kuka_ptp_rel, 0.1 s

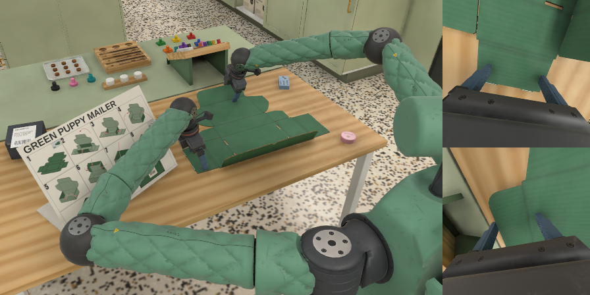R joints 111 13 -126 69 -80 54 -35, 1041 -16 35, 43 0 -90, -90 0 -43, 79. L joints 84 59 -80 112 96 -86 -37, 720 272 16, 0 -21 -98, -100 -1 0, 100. Torso joints 449. Base. Camera -271 667 910, 70 -34 -62, -44 -90 0

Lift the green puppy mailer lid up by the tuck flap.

R: PTP_REL {A1 -0.12, A2 -0.01, A3 0.46, A4 -0.49, A5 1.02, A6 1.05, A7 -0.99}
R: GRIP(74.9)
L: GRIP(100.1)
